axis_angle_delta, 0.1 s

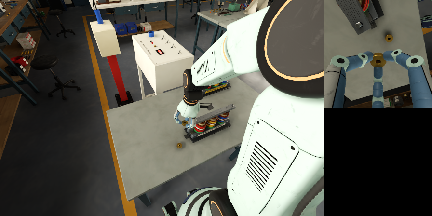R 329 -76 176, 0 1 -100, -55 84 1, 22, tips 0 -18 146, 17 9 146, -17 10 146. Base. Camera 43 178 709, 59 -27 -76, -42 -91 0

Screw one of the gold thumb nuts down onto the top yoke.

position: 0.5 -3.8 1.6; rotation: -0.08 0.03 1.00 6.3; gripper: 0.8; thumb: 0.0 1.2 -0.5; index: -1.4 -0.9 -0.7; middle: 1.4 -0.9 -0.7
